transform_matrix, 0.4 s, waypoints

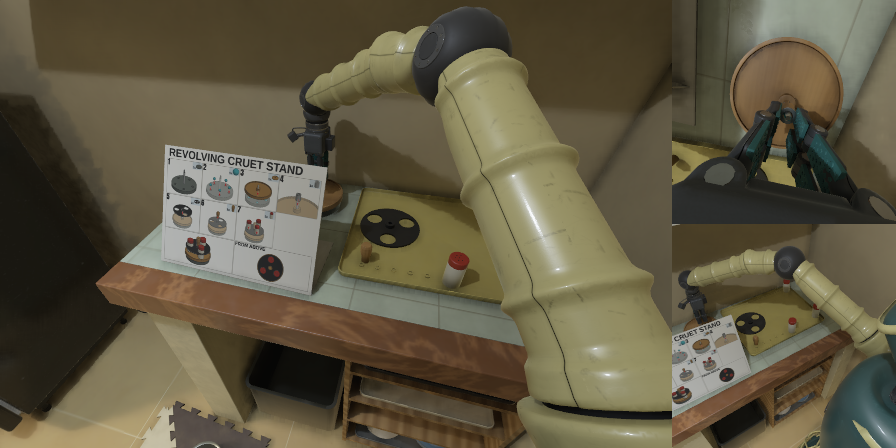R 965 -60 109, 0 1 -100, 91 -41 0, 18. Base. Camera 135 -11 597, 76 -10 -64, -12 -99 0
matrix: 0.410 0.912 0.000 0.965 0.912 -0.410 0.011 -0.060 0.010 -0.005 -1.000 0.109; gripper: 0.018
base: 0.000 0.000 0.000

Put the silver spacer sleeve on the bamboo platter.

matrix: 0.410 0.912 0.001 0.965 0.912 -0.410 0.011 -0.060 0.011 -0.004 -1.000 0.084; gripper: 0.009
